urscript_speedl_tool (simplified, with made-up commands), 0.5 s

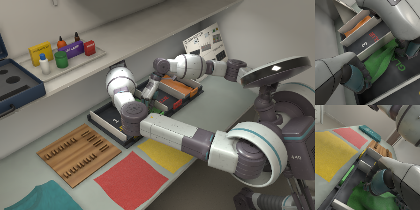R -19 1068 1289, 0 100 0, -67 0 -75, 0, tips 25 56 152, 30 76 153, 5 62 155. L -161 1080 1375, -25 95 -21, -63 -32 -71, 0, tips 22 -51 152, 30 -67 155, 6 -63 153. Base. Camera 1131, 1 63 78, 100 -2 0

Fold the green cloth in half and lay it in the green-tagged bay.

right: speedl(in_tool([-0.001, -0.028, -0.047, 0.00, 0.00, 0.00]), a=5)
right: rq_move(255)
right: set_thumb([0.000, 0.000, 0.000])
right: set_index([0.000, 0.000, 0.000])
right: set_middle([0.000, 0.000, 0.000])
left: speedl(in_tool([0.000, -0.014, -0.034, 0.06, -0.01, 0.00]), a=5)
left: rq_move(255)
left: set_thumb([0.000, 0.000, 0.000])
left: set_index([0.000, 0.000, 0.000])
left: set_middle([0.000, 0.000, 0.000])
set_base([0.000, 0.000, 0.000])
